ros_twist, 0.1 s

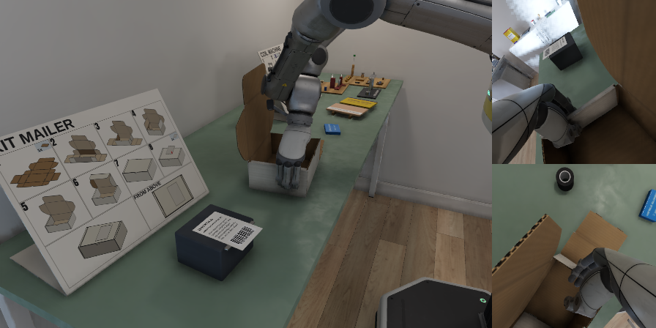R 621 -35 882, 6 84 -54, 0 -54 -84, 27, tips 15 29 134, 25 71 135, 6 72 136, -11 72 131. L 582 164 821, 1 -20 -98, 1 -98 20, 4, tips 17 -43 132, 24 -62 134, 7 -63 134, -12 -63 130. Base. Camera 405 978 1282, 30 -84 -45, -94 -33 0

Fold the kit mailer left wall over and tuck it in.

right_twist: {linear: {x: -0.001, y: -0.003, z: 0.000}, angular: {x: 0.00, y: 0.00, z: 0.00}}
right_gripper: {position: 0.035}
right_thumb: {thumb_x: 0.000, thumb_y: 0.000, thumb_z: 0.000}
right_index: {index_x: 0.000, index_y: 0.000, index_z: 0.000}
right_middle: {middle_x: 0.000, middle_y: 0.000, middle_z: 0.000}
right_ring: {ring_x: -0.011, ring_y: 0.001, ring_z: 0.001}
left_twist: {linear: {x: -0.001, y: -0.001, z: -0.016}, angular: {x: 0.38, y: 0.00, z: -0.01}}
left_gripper: {position: 0.000}
left_thumb: {thumb_x: 0.000, thumb_y: 0.000, thumb_z: 0.000}
left_index: {index_x: 0.000, index_y: 0.000, index_z: 0.000}
left_middle: {middle_x: 0.000, middle_y: 0.000, middle_z: 0.000}
left_ring: {ring_x: 0.000, ring_y: 0.000, ring_z: 0.000}
cmd_vel: {linear: {x: 0.000, y: 0.000}, angular: {z: 0.00}}
